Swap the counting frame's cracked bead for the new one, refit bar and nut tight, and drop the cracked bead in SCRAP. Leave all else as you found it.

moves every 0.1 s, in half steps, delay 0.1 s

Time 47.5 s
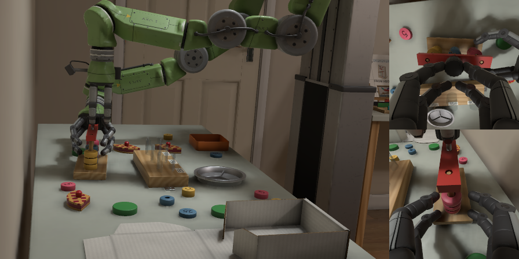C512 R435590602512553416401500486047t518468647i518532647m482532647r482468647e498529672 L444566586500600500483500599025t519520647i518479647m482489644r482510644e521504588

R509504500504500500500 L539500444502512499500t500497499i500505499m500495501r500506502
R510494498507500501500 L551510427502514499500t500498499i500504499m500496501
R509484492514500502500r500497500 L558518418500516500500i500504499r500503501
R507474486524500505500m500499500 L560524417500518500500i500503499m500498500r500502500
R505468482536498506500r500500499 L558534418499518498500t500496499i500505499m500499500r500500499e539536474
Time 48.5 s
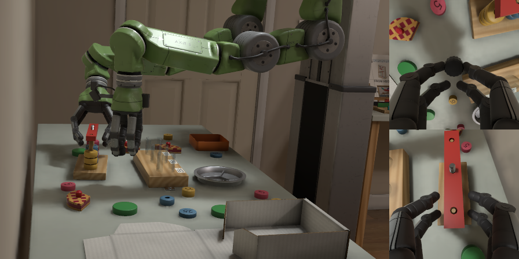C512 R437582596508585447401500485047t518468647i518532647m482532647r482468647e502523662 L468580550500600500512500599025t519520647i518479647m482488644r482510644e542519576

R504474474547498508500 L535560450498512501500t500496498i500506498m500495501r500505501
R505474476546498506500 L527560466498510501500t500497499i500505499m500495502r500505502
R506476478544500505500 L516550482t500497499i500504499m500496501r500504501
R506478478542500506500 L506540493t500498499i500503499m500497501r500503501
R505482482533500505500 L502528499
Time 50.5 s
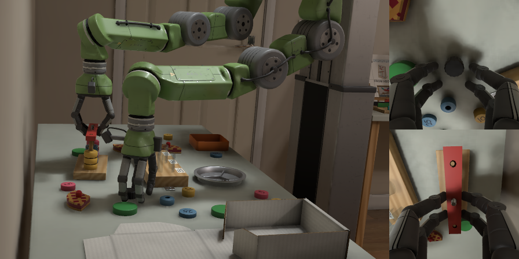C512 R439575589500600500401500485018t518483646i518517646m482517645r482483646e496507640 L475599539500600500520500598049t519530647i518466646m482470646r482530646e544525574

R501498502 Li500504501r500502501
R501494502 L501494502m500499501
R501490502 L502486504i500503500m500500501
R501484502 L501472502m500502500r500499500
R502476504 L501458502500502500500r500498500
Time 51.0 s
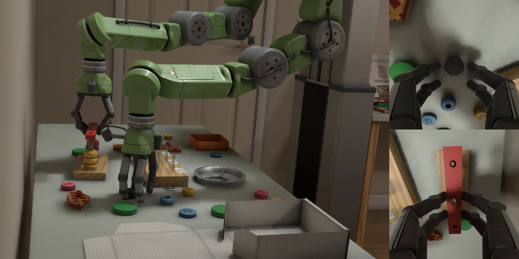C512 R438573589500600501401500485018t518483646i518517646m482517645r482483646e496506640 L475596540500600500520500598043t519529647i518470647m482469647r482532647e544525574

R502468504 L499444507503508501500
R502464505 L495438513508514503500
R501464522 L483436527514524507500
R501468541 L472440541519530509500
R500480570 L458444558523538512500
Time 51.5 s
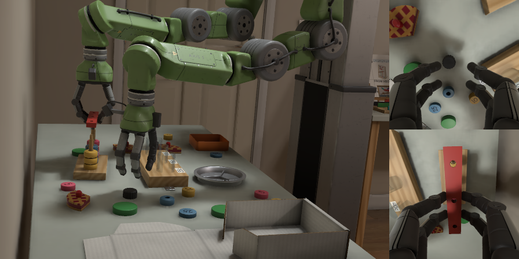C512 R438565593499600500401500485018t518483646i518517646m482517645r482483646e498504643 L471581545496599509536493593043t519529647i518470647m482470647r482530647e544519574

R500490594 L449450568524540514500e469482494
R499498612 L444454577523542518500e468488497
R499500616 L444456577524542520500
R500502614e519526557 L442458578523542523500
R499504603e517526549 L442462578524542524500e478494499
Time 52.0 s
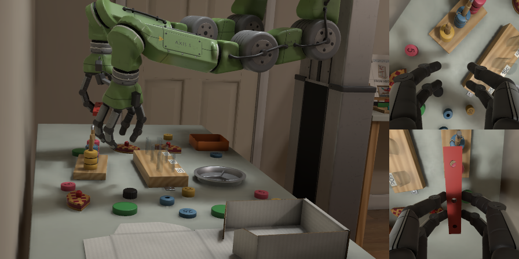C512 R437564619499600500401499485018t518483646i518517646m482517645r482483646e504511659 L457569564488594532569485571043t519529647i518470647m482470647r482530647e536515573

R501502576e507512525 L441470580524540529500e466496502
R500500550 L441476579522540530500
R502500523 L443486575520536531500
L450490566517532530500
L463492549512522523500
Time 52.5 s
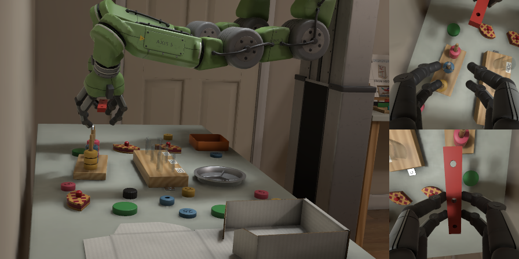C512 R437565631500600500401500485018t518483646i518517646m482517645r482483646e506513665 L443564582481583552590493544043t519529647i518470647m482470647r482530647e529514574

R503500501 L477494532509514516500
L492498517
L500498504502502504500
hold
hold
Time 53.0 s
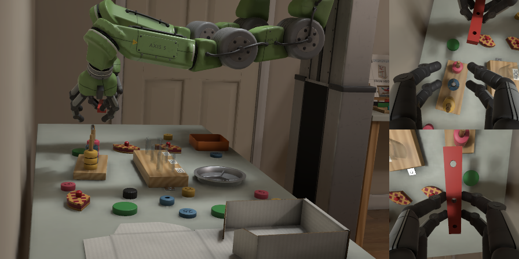C512 R437565631500600500401500485018t518483646i518517646m482517645r482483646e506513665 L438563588478579558594500535043t519529647i518470647m482470647r482530647e526515574

hold
hold
L501506502
L501516502
L502530504
L501544502
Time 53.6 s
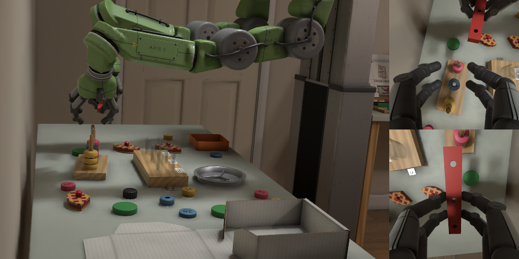C512 R437565631500600500401500485018t518483646i518517646m482517645r482483646e506513665 L438565588478579558594500535043t519529647i518470647m482470647r482530647e526515574

L503556501
L503560501
L503552501
L503538501500500500500
L502522499
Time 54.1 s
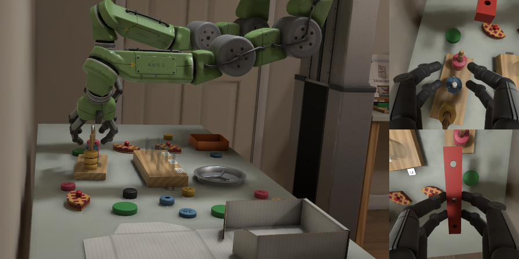C512 R437565631500600500401500485018t518483646i518517646m482517645r482483646e506513665 L438579588478579558594500535043t519529647i518470647m482470647r482530647e525519574

L502512499t500497500i500503500m500503500r500496500
L503506501t500495500i500505500m500505500r500494500
L503502501t500495500
Lt500495500i500505500m500505500r500494500
Lt500495500i500505500m500505500r500495500
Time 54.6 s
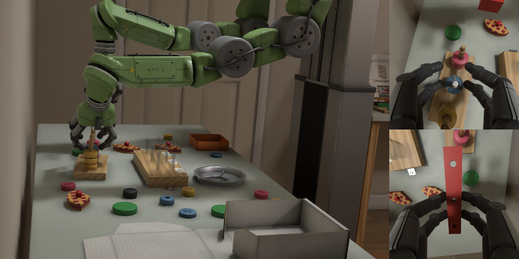C512 R437565631500600500401500485018t518483646i518517646m482517645r482483646e506513665 L438582588479579558594500535033t519524647i518475646m482475646r482524647e524520574

Lt500499500i500502500m500502500r500499500
Lt500497499i500505499m500505499r500493498
Lt500493497i500511496m500511496r500486495
Lt500488495i500517493m500518493r500480492
Rt500518492m500477490 L503498501t500489496i500515494m500518493r500480492
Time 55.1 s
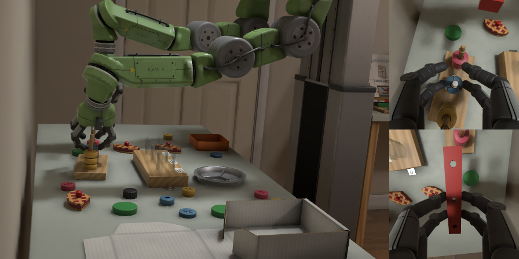C512 R437565631500600500401500485018t518483646i518517646m482517645r482483646e506513665 L438582588479579558594500535012t518515644i518487643m482478646r482521646e524520574

Lt500495498i500508497m500517494r500481493
Lt500509504i500488506m500501501r500499501
L503498501
Li500487505m500502501
hold
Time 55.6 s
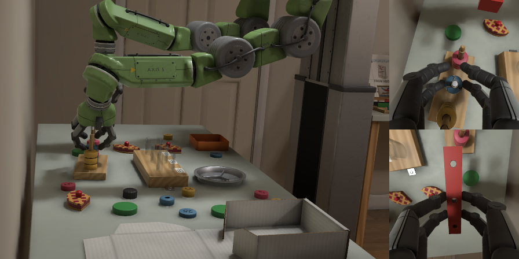C512 R437565631500600500401500485018t518483646i518517646m482517645r482483646e506513665 L438582588478579558594500535019t519519646i518483646m482477647r482523647e525520574

Lm500504500
L503496501r500497499
L503492501m500504499r500496499
L503484501m500505499
L501470502
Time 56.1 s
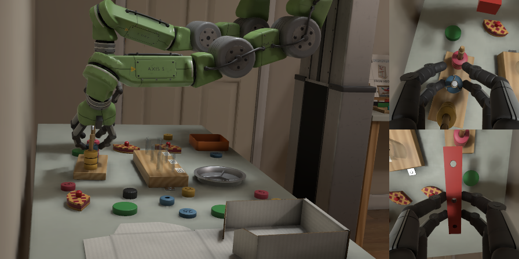C512 R437565631500600500401500485018t518483646i518517646m482517645r482483646e506513665 L438581588479579558594500535024t519520646i518480646m482478648r482523647e525520574

L501454502m500505498r500495498
L501442502
L504436500m500505498r500494498
L507434495500498500500m500506498
L514444483499492498500
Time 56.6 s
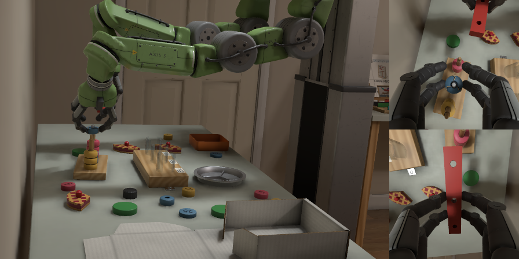C512 R437565631500600500401500485018t518483646i518517646m482517645r482483646e506513665 L438568588478579558594500535024t519520646i518480646m482478647r482522647e526517575

L524464465499486498500r500494498
L539486444497478499500r500493498
L549504424497472499500m500507498
L554518419497468499500
L551526423499468498500r500493498
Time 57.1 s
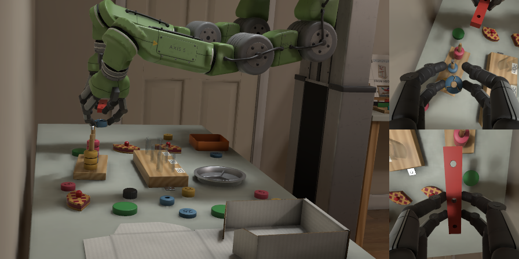C512 R437565631500600500401500485018t518483646i518517646m482517645r482483646e506513665 L446563575469580551586500552024t519520646i518480646m482478647r482522647e535517573

L542538438499472498500r500492498
L531548451500474500500m500508498
L522562466501474502500
L516574478501472502500
L512582488501476502500r500492498
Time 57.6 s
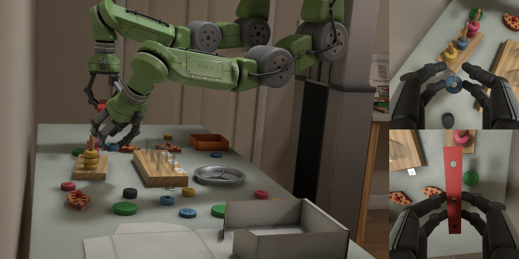C512 R437565631500600500401500485018t518483646i518517646m482517645r482483646e506513664 L454576561457580542570500571024t519520646i518480646m482478647r482522647e547524573

L507580495501480502500m500509497r500491498
L504570498501486502500
L502552499
L502534499498496501500
L501518502r500490498
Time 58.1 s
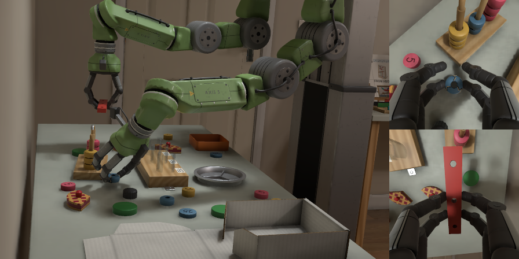C512 R437565631500600500401500485018t518483646i518517646m482517645r482483646e506513664 L455594559451579537560500580024t519520646i518480646m482479647r482522647e552531575

L501508502t500506500i500494500m500503498r500497498
L501502502t500510500i500491500m500498498r500501498
L503500501m500497498r500503498
Lm500496499r500503499
Lt500501500m500496500r500504500
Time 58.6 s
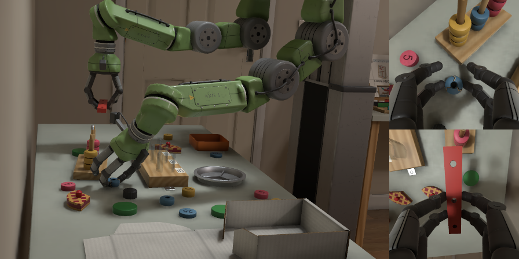C512 R437565631500600500401500485018t518483646i518517646m482517645r482483646e506513665 L455596559451579536560500580041t519529646i518472647m482476645r482524645e552532575

Lm500495501r500505501
Lm500496502
Lr500503501
hold
Rr500523491
hold
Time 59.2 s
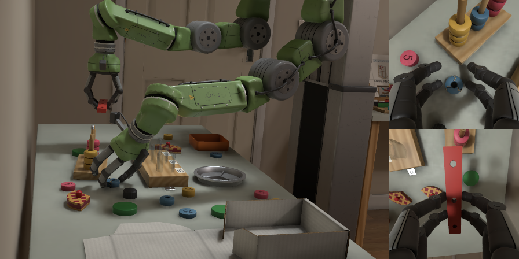C512 R437565631500600500401500485018t518483646i518517646m482517645r482483646e506513664 L455595559451579536560500580043t519529646i518471647m482470647r482529647e552532575

hold
L501492502
L501482502
L503468501
L504452498
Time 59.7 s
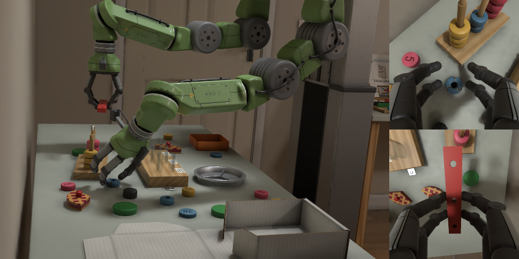C512 R437565631500600500401500485018t518483646i518517646m482517645r482483646e506513664 L455593559451579536560500580043t519529646i518471647m482470647r482529647e552532575

L507436497
L518432490
L534438478
L552454464
L569472452
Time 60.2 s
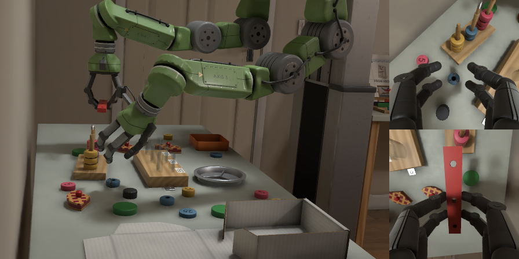C512 R437565631500600500401500485018t518483646i518517646m482517645r482483646e506513664 L460578556451579536559501580043t519529646i518471647m482470647r482529647e555528576

L581490445
L584502443
L581510445
L576520449
L564530457
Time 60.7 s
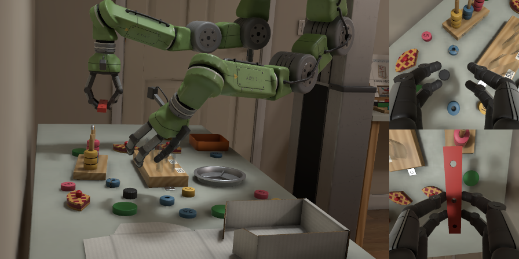C512 R437565631500600500401500485018t518483646i518517646m482517645r482483646e506513664 L480577542450579536559500580043t519529646i518471647m482470647r482529647e563527576

L552534469
L536532478
L522524486500500500500
L511516495
hold
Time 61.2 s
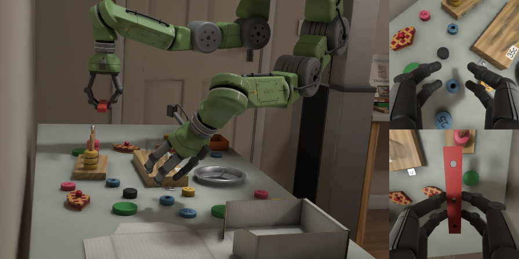C512 R437565631500600500401500485018t518483646i518517646m482517645r482483646e506513664 L490585535451579537560500580043t519529646i518471647m482470647r482529647e566529575

hold
hold
hold
Ri500475489r500524489 L502506499
L502514499
L502526499
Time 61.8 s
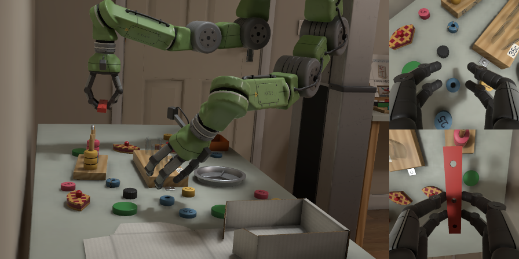C512 R437565631500600500401500485018t518483646i518517646m482517645r482483646e506513664 L490586535451579537560500580043t519529646i518471647m482470647r482529647e566529575

L500532500
L500534500
L500530500
L503522501
L503512501t500498500i500503500m500503500r500497500
